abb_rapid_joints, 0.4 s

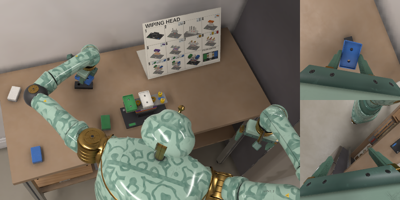R joints 20 134 7 131 164 -91 60, 300 -323 307, 0 0 -100, 0 100 0, 110. L joints 84 70 -79 100 110 -113 -32, 471 454 99, 4 21 -98, 99 -14 1, 49. Torso joints 321. Base. Camera -357 3 1506, 50 7 -86, 30 -95 9
T_ROB_R: MoveAbsJ [19.9,134.4,6.8,131.2,163.7,-91.4,60.3], vmax, fine, tool0;
T_ROB_R: g_MoveTo 110.0;
T_ROB_L: MoveAbsJ [83.7,70.5,-79.3,100.2,110.1,-112.5,-31.7], vmax, fine, tool0;
T_ROB_L: g_MoveTo 49.2;
Set_torso [320.6];
Set_base [0.0,0.0,0.0];

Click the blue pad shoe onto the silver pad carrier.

T_ROB_R: MoveAbsJ [19.8,134.3,6.7,131.3,163.6,-91.4,60.3], vmax, fine, tool0;
T_ROB_L: MoveAbsJ [90.2,61.7,-83.0,108.3,115.8,-118.1,-26.2], vmax, fine, tool0;
T_ROB_L: g_MoveTo 39.4;
Set_base [0.1,-0.1,0.0];
